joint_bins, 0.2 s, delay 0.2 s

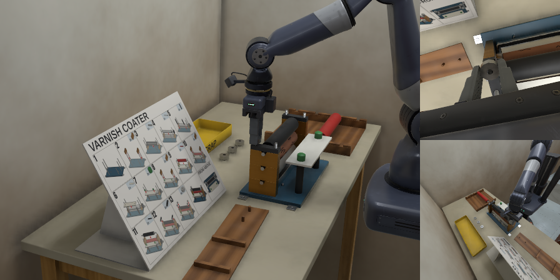R joints -20 27 90 0 63 -164, 461 148 163, 0 0 -100, 6 -100 0, 27. Torso joints 475. Base. Camera 14 1480 705, 37 -85 -37, -92 -40 2

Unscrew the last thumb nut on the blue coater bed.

128 129 127 127 130 128 93 128 128 128 128
